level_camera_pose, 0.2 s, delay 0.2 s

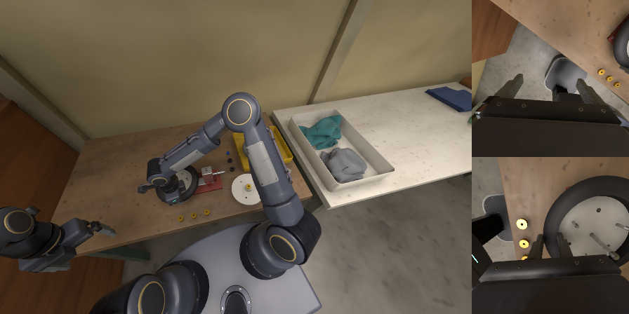R -239 645 258, 0 100 1, -37 -1 93, 28. L -418 517 57, 0 100 0, 73 0 68, 110. Base. Camera 1508, 0 80 59, 100 0 0
R440661314500600501463499593028 L396629264500600500573500568110 B500500500

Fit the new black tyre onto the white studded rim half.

R440661315500600501463499593052
